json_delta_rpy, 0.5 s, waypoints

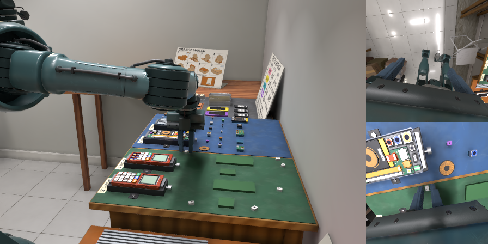R 440 -416 17, 1 0 -100, 34 -94 0, 18. L 313 162 269, 0 0 -100, 0 -100 0, 110. Base. Camera -349 -828 428, 83 44 -34, 47 -88 0

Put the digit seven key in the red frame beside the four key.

{"right": {"position": {"x": 0.4, "y": -0.3, "z": -0.6}, "rotation": {"roll": 0.0, "pitch": 0.0, "yaw": -0.5}, "grip": 0.08}, "left": {"position": {"x": 0.0, "y": 0.0, "z": -0.1}}}
